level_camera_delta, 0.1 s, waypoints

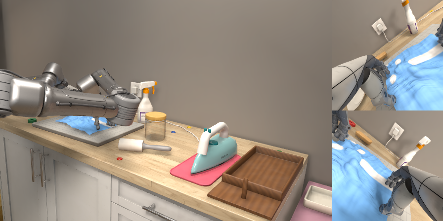R -275 434 1335, 1 100 1, 56 -1 83, 58, tips 12 14 134, 25 88 135, 6 88 136, -11 88 131. L -452 407 1474, 1 100 1, -56 1 -83, 63, tips 12 -11 134, 25 -89 135, 7 -89 136, -11 -90 131. Base. Camera 471, 1 25 97, 100 -5 0

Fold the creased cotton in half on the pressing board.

R501503500501501500498t500502500i500500500m500500500r500500500 L497509498500500500496t500496500i500503500m500503500r500501500 B500500500
